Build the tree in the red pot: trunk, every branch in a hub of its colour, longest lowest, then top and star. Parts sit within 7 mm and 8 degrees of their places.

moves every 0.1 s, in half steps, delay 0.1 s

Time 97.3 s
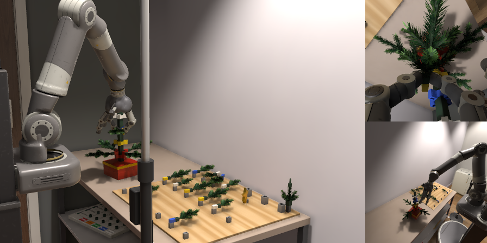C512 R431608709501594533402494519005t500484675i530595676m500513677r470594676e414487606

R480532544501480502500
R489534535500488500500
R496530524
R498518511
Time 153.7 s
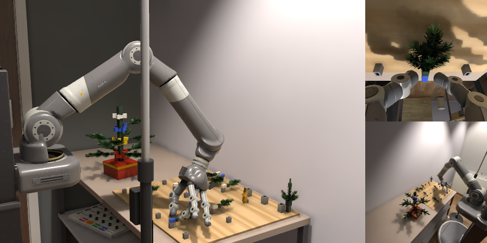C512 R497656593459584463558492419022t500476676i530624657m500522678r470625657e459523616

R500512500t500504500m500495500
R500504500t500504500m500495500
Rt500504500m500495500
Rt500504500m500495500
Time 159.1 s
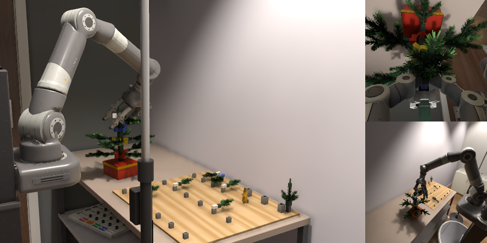C512 R436600723460586531430493429005t500484675i530595677m500512677r470594676e407495633

R500510500499500498500
R501514502
R500512500
R500514500497500499500
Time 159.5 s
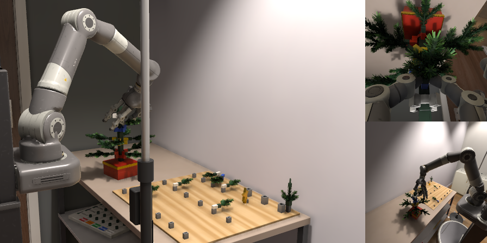C512 R436602723461587531430493429005t500484675i530595677m500512677r470594676e408496634

R500514500496500498500
R498516501498500497500
R498514501498500497500
R500508500
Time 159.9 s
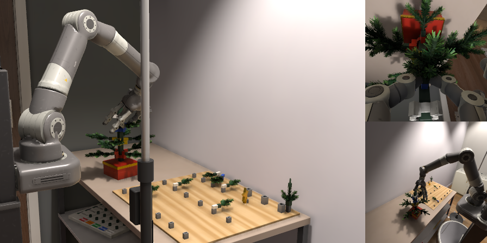C512 R436605723462588529430493429005t500484675i530595677m500512677r470594676e408497636

hold
hold
Rt500514494m500477490
R500498500t500505498m500492497
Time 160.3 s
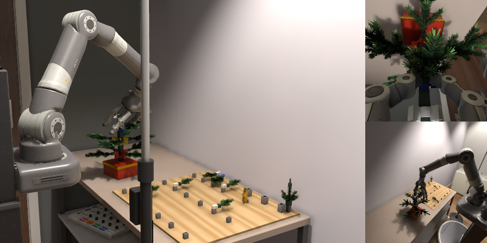C512 R436606723462588528430493429005t500484675i530595677m500512677r470594676e408497636

Rt500499500m500501500
Rt500498500m500502500
Rt500497500m500503500
Rt500496500m500503500
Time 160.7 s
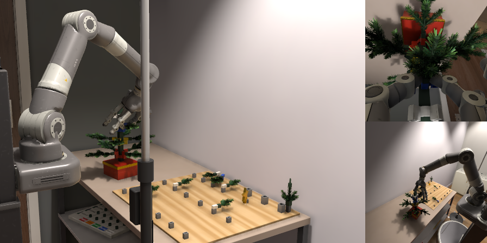C512 R436606723462588528430493429009t500482675i530595677m500515678r470594676e408497636

Rt500492500i500515492m500508499r500514493
Rt500494501i500519490m500507500r500517491
Ri500518489r500517490
Ri500513490r500516489
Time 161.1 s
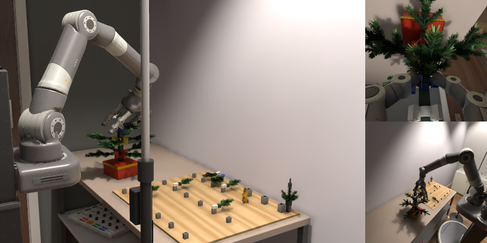C512 R436606723462588528430493429022t500476675i530606671m500521677r470605671e408497636

Ri500510492r500514490
R501496497i500510492r500511492
R505482492
R514464484500498500500
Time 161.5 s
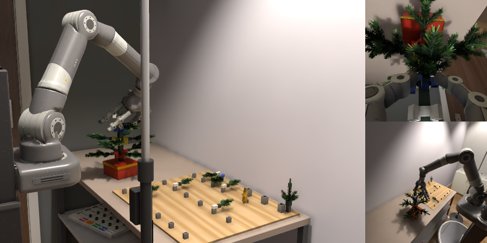C512 R436606723462588528430493429025t500475676i530621660m500523678r470623659e407497636

R523448466500490500500r500502498
R529444448501480502500i500501499
R528456437501472502500
R524474434501466502500
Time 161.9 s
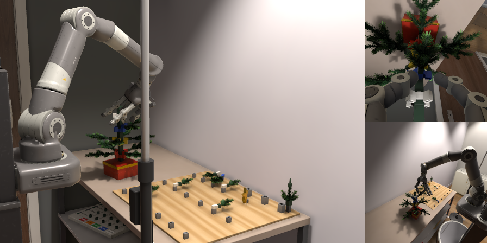C512 R440596716460588526436493424025t500475676i530624658m500523678r470623659e408494630

R522490438499462503500
R520500439499462503500
R519508440500464504500
R516514440499464503500
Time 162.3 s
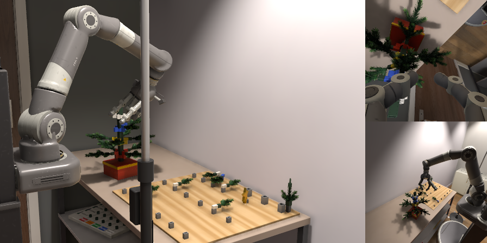C512 R445592701454587515459494409025t500475676i530625657m500523678r470623659e412493627

R514522441499462503500
R515532443498462504500
R517540441498464504500
R517546441499464503500
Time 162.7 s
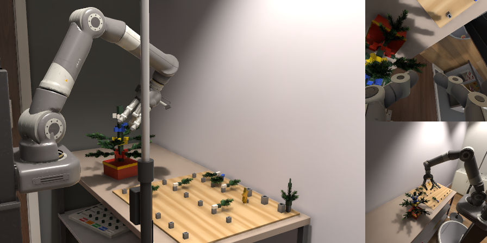C512 R449597688450586501486493401025t500475676i530625657m500523678r470623659e417495627

R515554443499464503500
R514562444498464501500
R515572443498464501500
R515576443498464501500e532524513
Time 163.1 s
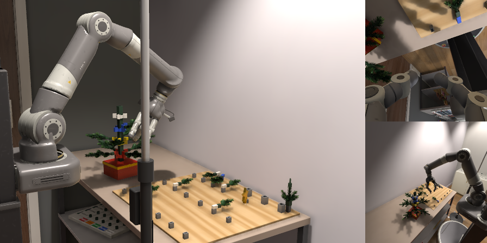C512 R452609674449585487514493401025t500475676i530625657m500523678r470623659e422499630

R515580445498464501500
R513584446498466501500
R514584451500470500500
R511582455500472500500
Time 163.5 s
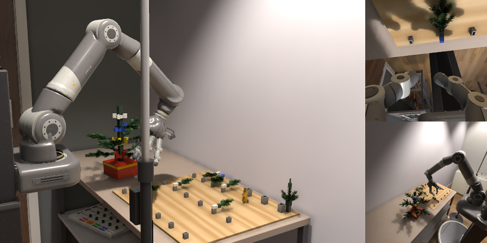C512 R456627662453584472541493409025t500475676i530625657m500523678r470623659e430505633

R509580463500476500500
R506578472499482498500
R504562483499490498500
R502542492
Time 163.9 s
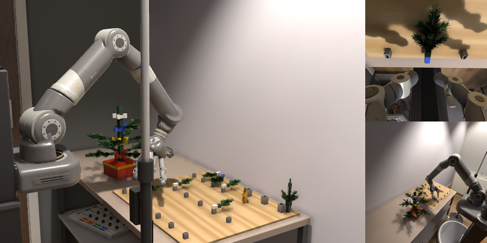C512 R458646653458583464557493418025t500475676i530625657m500523678r470623659e436513639

R501522497
R500506500
hold
hold
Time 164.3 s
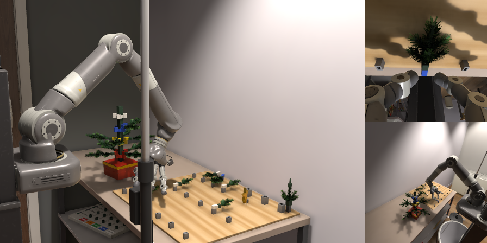C512 R458652652459584463558493419025t500475676i530625657m500523678r470623659e438516641

R500512500
R500526500t500505500m500496500r500502498
R500530500m500495500
R500526500t500506500
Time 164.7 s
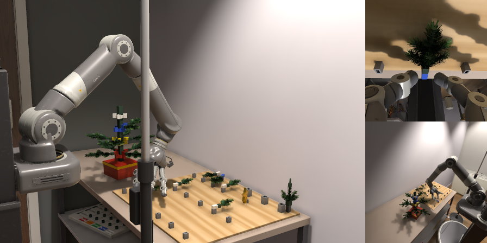C512 R458654652459584463558493419024t500475676i530625657m500523678r470623659e439518642

R499514498t500505500m500495500
Rt500505500m500495500
Rt500505500m500495500
Rt500505500m500495500
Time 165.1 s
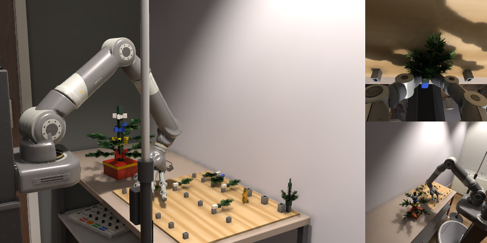C512 R458658652459584463558493419011t500482676i530625657m500517678r470622659e440520643

Rt500504498m500495498r500502498
R500498500t500511495i500495504m500483492r500499500
R500484500t500518491i500493506m500472485r500496504
R500468500t500520490i500493506m500470484r500493505
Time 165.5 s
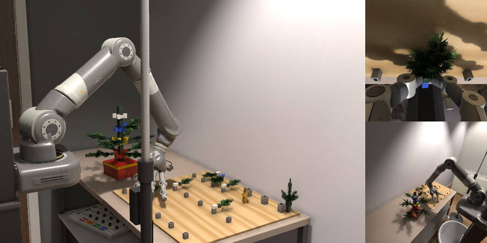C512 R458658652459584463558493419007t500484676i530624658m500514678r470621661e440520643

R502450499i500492506r500493505
R503440501i500492506m500470485r500492506
R501444502i500492506r500492505
R500456500i500492505r500492505
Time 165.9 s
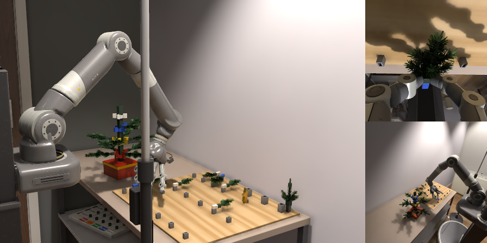C512 R458648652460584464558493419005t500485675i530614665m500514677r470612667e436513639

R500476500i500492505r500496502
Ri500492505r500495503
Ri500492504r500494503
hold
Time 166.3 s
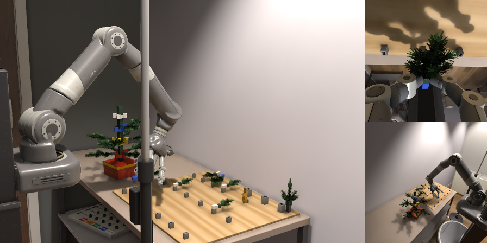C512 R458642652459584464558493419005t500485675i530605672m500514677r470605672e434510637

R498498501500498500500
R491484508502494499500i500495502r500496502
R479466519502490496500
R465444530505482492500
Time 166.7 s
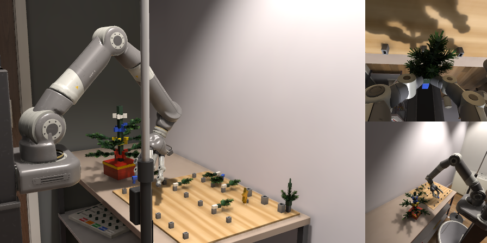C512 R458640653460584463560493420005t500485675i530598675m500514677r470599675e432509637

R453430542508476490500
R449422547508472490500
R448420548506472491500
R449422550507472493500
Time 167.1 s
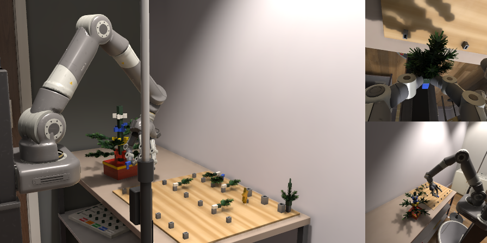C512 R448626661473589462572492431005t500485675i530595676m500514677r470597676e418499632

R448424552508470495500
R449424554508470495500
R450426556508470495500
R449428557508468495500
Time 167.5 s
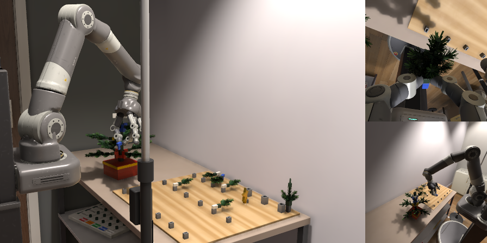C512 R437608673487592464586492449005t500485675i530595676m500514677r470597676e406491626

R451430560507468496500
R450432563506466498500
R452436566506466498500
R453440568506466498500
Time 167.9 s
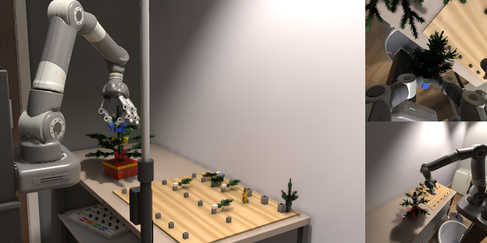C512 R426592687500595468596491472005t500485675i530595676m500514677r470597676e399488622

R453444571504464500500
R458452575503464501500
R463460576500464500500
R466470577497464499500
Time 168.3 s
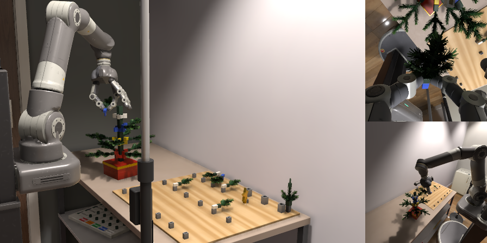C512 R416579703509596472600490499005t500485675i530595676m500514677r470597676e396490627

R467478578496464500500
R474488581494464499500
R478498581492466498500
R484512582488466496500
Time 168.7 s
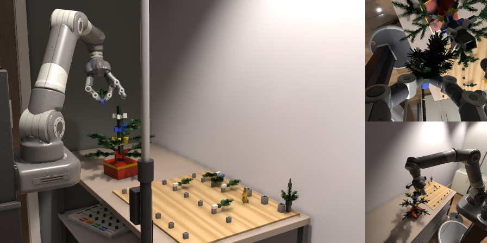C512 R409574720517595473596490527005t500485675i530595676m500514677r470597676e394497641

R490522580487466494500
R494530575488468493500
R500534567490470492500
R507540555489472490500
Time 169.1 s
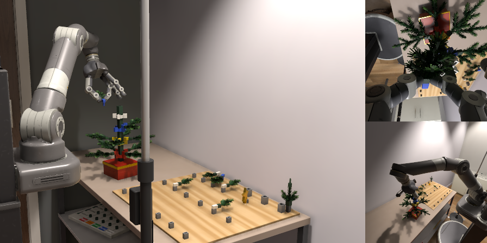C512 R406577738528591470585491552005t500485675i530595676m500514677r470597676e390513660

R515548542490474492500
R524554523493476493500
R533556500494482494500
R536552482498490497500
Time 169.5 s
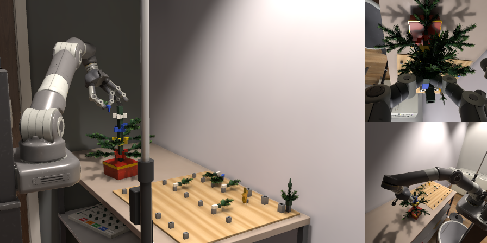C512 R409588748540587469572491568005t500485675i530595676m500514677r470597676e386525670

R535546473501496497500e534472478
R529534472502498499500
R521524477
R511512488
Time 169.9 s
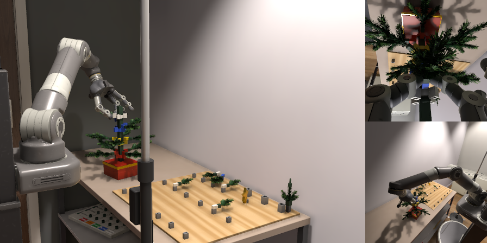C512 R417598743543585470569491572005t500485675i530595676m500514677r470597676e392521666

R502504496
hold
hold
R502506499501500502500
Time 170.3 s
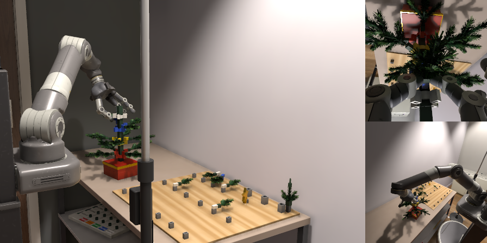C512 R418600741543585471569490572005t500485675i530595676m500514677r470597676e393520665

R502514499
R502516499501500502500
R500518500502500503500
R500520500502500503500
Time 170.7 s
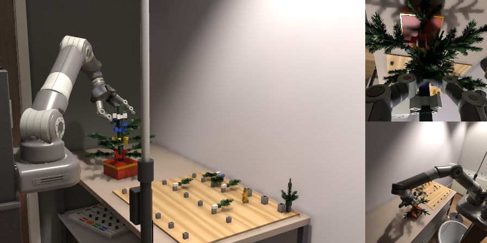C512 R418603741542586471569491572005t500485675i530595676m500514677r470597676e394520665

R502518499502500503500
R499510498502500503500
R499502498
hold
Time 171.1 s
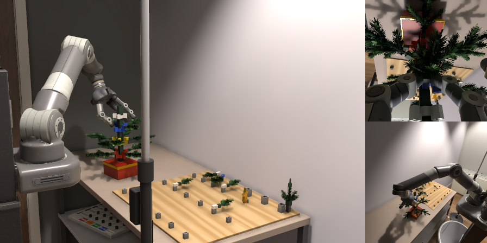C512 R418606741540588472569491572005t500485675i530595676m500514677r470597676e396520665

R500500500
Rt500514494m500476489r500499500
Rt500505498m500492497
R502498499t500499500m500501500r500501500
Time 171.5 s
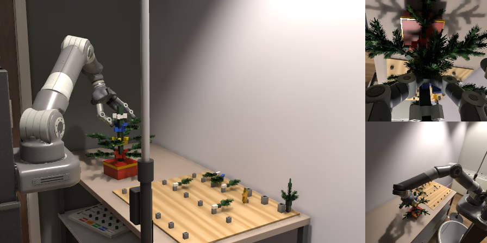C512 R418606741540588472569491572006t500485675i530595676m500514677r470596676e396520665

Rt500498500m500502500r500501500
Rt500497500m500503500
Rt500496500m500503500
Rt500492500i500514493m500507500r500513492
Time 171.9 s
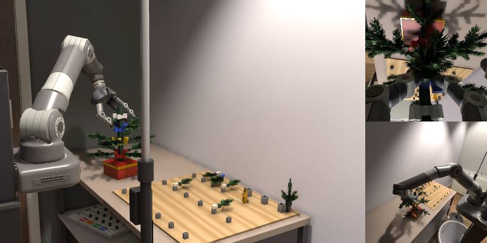C512 R418606741540588472569491572012t500482675i530595676m500517678r470597676e396520665

Ri500520489m500506500r500520487
Ri500522486r500520487
Ri500515489r500515490
Ri500511491r500510492
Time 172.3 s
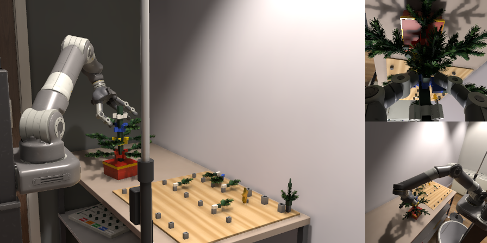C512 R418606741540588472569491572024t500475676i530615665m500523678r470616664e396520665

R498496501r500506495
R489486509i500504496
R481472522r500502498
R475450535502498499500i500502499
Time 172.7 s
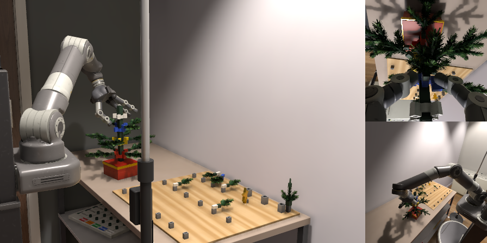C512 R417604743540588473569491572025t500475676i530623658m500523678r470624658e395520665

R476436544503494501500
R498438542505488504500
R529450534507482507500
R563464521509476511500
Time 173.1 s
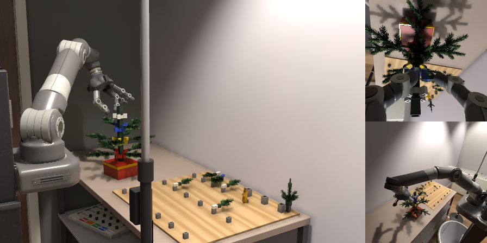C512 R414591752539589478564491576025t500475676i530625657m500523678r470624657e391524669

R589476509511470514500
R600490500511468514500
R604500492511470514500
R604508488511470514500
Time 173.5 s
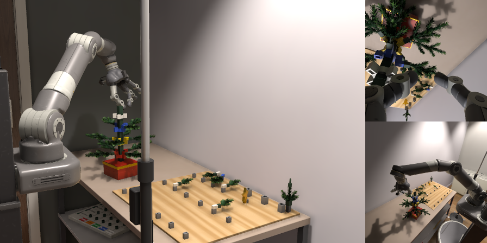C512 R434587754534594493546490588025t500475676i530625657m500523678r470624657e402517662

R603512483509470513500e576480451
R603516479508472512500
R602520477506472510500
R597524473504472507500
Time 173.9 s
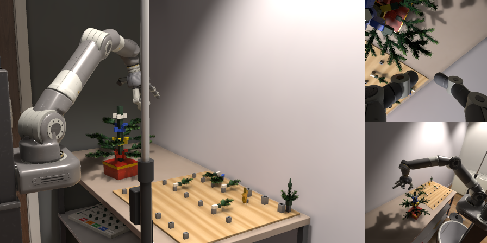C512 R457590751525597505526488596025t500475676i530625657m500523678r470624657e418513652

R598528470503472505500
R595532467502472503500
R592536465503472501500
R587538461502472499500
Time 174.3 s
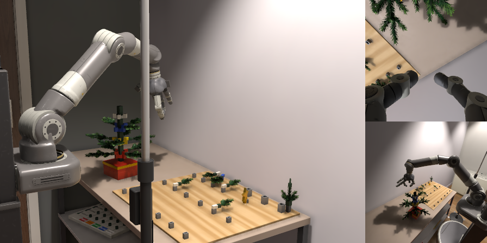C512 R478597744519597512505487599025t500475676i530625657m500523678r470624657e431514645

R586540459501472497500
R584542458501474494500
R582546454503474493500
R578548452505474492500e547512455
